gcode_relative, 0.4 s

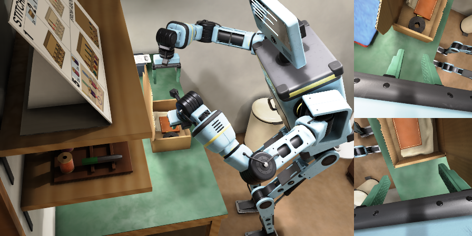R 568 -201 203, -1 14 -99, 100 2 0, 96. L 566 143 250, 5 -46 -89, -98 -17 4, 35. Base. Camera 783 1159 1255, -15 -72 -68, -99 15 5

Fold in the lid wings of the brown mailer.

T1 G91 G1 X59.8 Y-41.9 Z40.6 A6.4 B0.0 C-0.2 S95.7
T2 G91 G1 X66.7 Y-14.8 Z3.0 A-4.0 B-2.2 C-6.6 S35.0
